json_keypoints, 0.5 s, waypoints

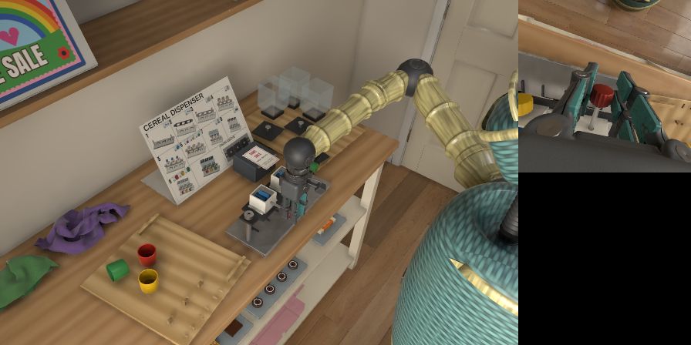R 577 -97 156, -1 0 -100, 1 100 0, 30. Base. Camera 94 795 1229, 42 -61 -67, -81 -59 3
{"arm": {"points": [577.9, -96.8, 276.2, 576.2, -122.2, 156.3, 576.8, -72.4, 156.1]}, "base": [0.0, 0.0, 0.000]}

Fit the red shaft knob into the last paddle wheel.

{"arm": {"points": [624.8, -96.9, 276.0, 623.6, -107.5, 156.1, 623.8, -87.2, 156.0]}, "base": [0.0, 0.0, 0.001]}
